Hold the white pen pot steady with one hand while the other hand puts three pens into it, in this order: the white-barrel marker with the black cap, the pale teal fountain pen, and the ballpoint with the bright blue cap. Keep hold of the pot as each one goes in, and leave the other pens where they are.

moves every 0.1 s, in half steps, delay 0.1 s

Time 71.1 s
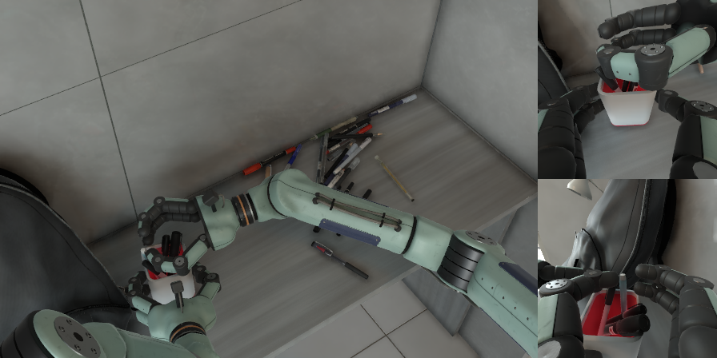C549 R446741419407512465465500594022t500477659i515521660m485521660e594743412 L456757411470541586594500533077t500551677i515452678m485452678e448651319

hold
R502474501t500501500
R502448504504498498500t500504499i500498499m500498499
R511448509509498494500t500502500i500498500m500498500
R521464515512498489500t500501499i500499499
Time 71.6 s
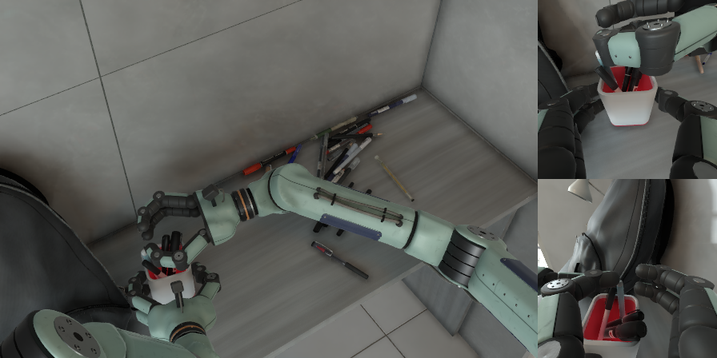C549 R446736419407513465465500594020t500478659i515521660m485521660e594739414 L457757411470541586594500533077t500551677i515452678m485452678e448651319

R536484525518498483500t500504498i500496499m500496499
R546496531524496480500t500499500i500499500m500499500
R552506534526494476500t500502499i500497499m500497499
R553510536528494475500t500499502i500501501m500500501
R553510536528494475500t500500501
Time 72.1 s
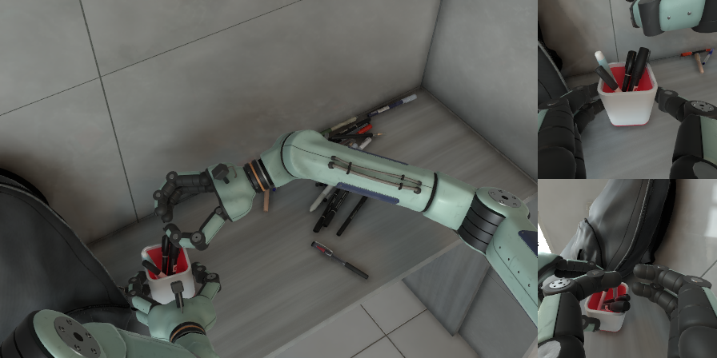C549 R456733426412534467461489592015t500480658i515518659m485518660e601723422 L456757411470541586594500533077t500551677i515452678m485452678e448651319

R553510536528494475500i500501501
R553510536529494473500m500501500
R553512536530496474500
R553512536530496474500
R553512536529494473500
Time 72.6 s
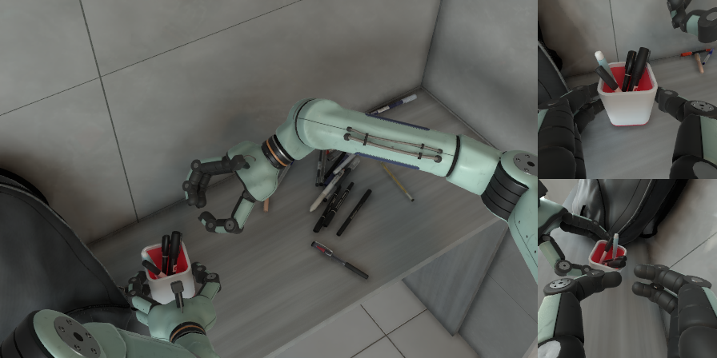C549 R471736436424560476453475585016t500480659i515519660m485518660e608705426 L456757411470541586594500533077t500551677i515452678m485452678e448651319

R550510536528494475500
R548514540528494475500
R545520545529496473500
R540524549529496473500
R536528556529496473500
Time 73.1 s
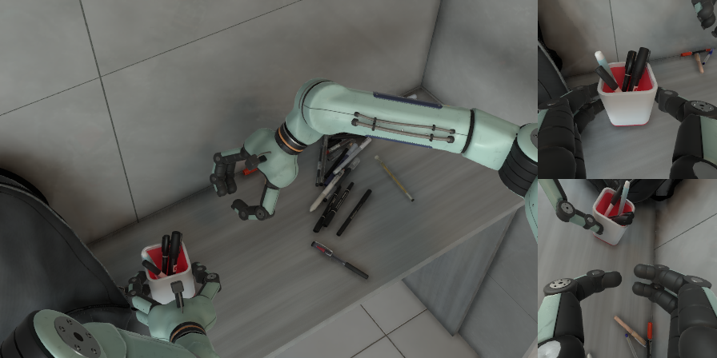C549 R485741447441580491443466575016t500480659i515519660m485519660e611690427 L457757411470541586594500533077t500551677i515452678m485452678e448651319

R535532562529494473500
R533534561530494474500
R535534562529496476500
R534532563529496476500
R534534563530496474500
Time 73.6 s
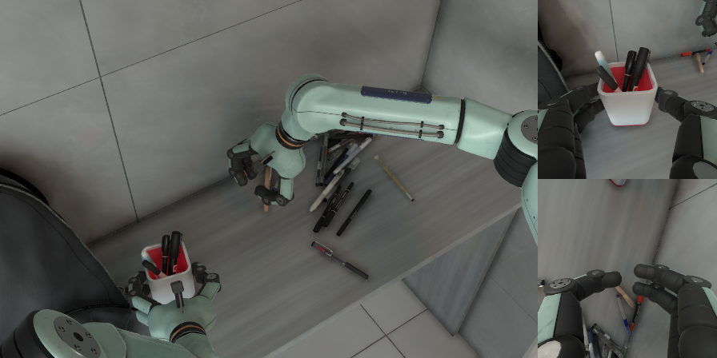C549 R495750463462592512431463562016t500480659i515519660m485519660e606684426 L457757411470541586594500533077t500551677i515452678m485452678e448651319

R530536561530496474500
R533536561530496474500e473506497
R533536561528496475500
R532538562529496476500
R532538562530494474500
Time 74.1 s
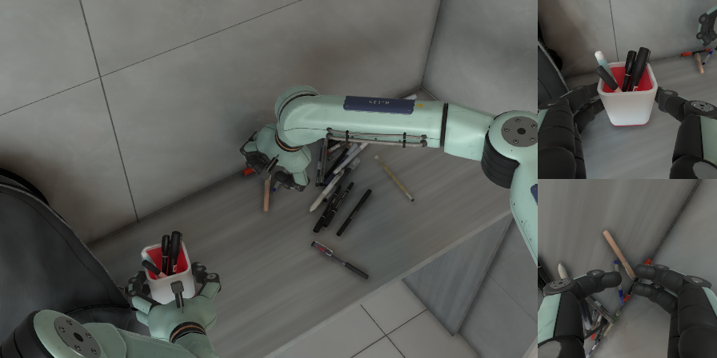C549 R505759481482592535420466550016t500480659i515519660m485519660e599684425 L456757411470541586594500533077t500551677i515452678m485452678e448651319

R531534557528494477500
R520522536518498486500
hold
hold
hold
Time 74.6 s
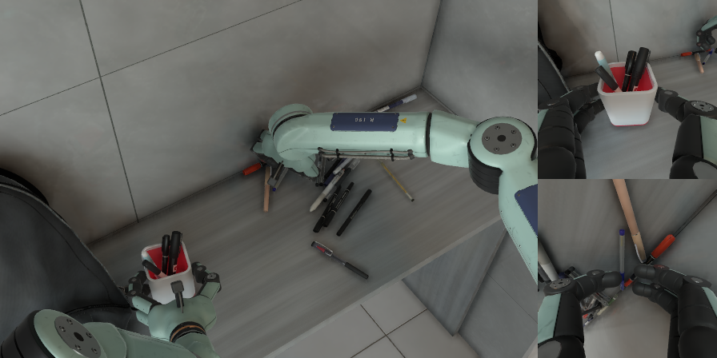C549 R511766493495586551414471541016t500480659i515519660m485519660e595686425 L457757411470541586594500533077t500551677i515452678m485452678e448651319

R498514499
R497528498
R497530498e494526501
R498522499
R498518499
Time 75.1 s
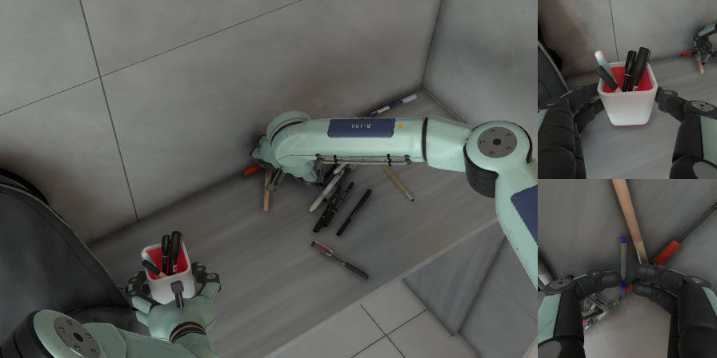C549 R510770492495586551414471541016t500480659i515519660m485519660e594689425 L456757411470541586594500533077t500551677i515452678m485452678e448651319

R498514499
R498508499
hold
hold
Rt500503501i500497500m500496500
